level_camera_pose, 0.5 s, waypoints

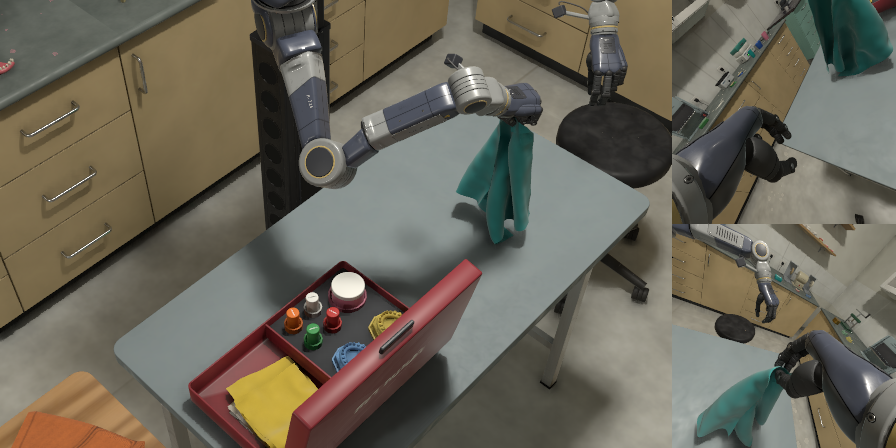R 363 1251 1410, 15 96 23, 86 -24 45, 0, tips 17 43 122, 24 58 125, 7 55 124, -10 43 56, -22 42 51. L 592 1380 1643, 1 99 -14, -5 14 99, 30, tips 15 -24 124, 24 -69 126, 7 -69 126, -10 -40 66, -21 -39 60. Base. Camera 2353, 0 74 67, 100 0 0
R591813602515596523586476545000t500500500i500500500m500500500r500500500l500500500 L648845661501599486495514599030t500500500i500500500m500500500r500500500l500500500 B500500500

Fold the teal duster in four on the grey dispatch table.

R577800599515595527584474547000t500513495i498491497m499493496r499500500l501499501 Li499500500r500499500
